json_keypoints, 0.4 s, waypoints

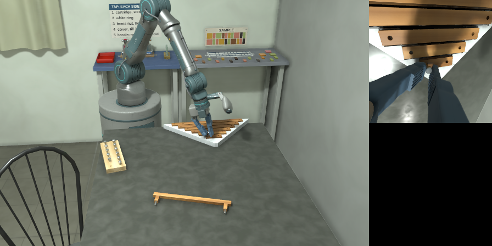R 533 182 799, 19 20 -96, 61 74 28, 11. Base. Camera 1700 -596 1584, -77 43 -46, 48 88 0
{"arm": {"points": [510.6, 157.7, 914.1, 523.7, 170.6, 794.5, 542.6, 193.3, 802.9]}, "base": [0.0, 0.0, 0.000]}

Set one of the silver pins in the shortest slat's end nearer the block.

{"arm": {"points": [510.4, 158.5, 903.5, 526.6, 175.3, 785.4, 538.9, 190.1, 790.8]}, "base": [0.0, -0.1, 0.000]}
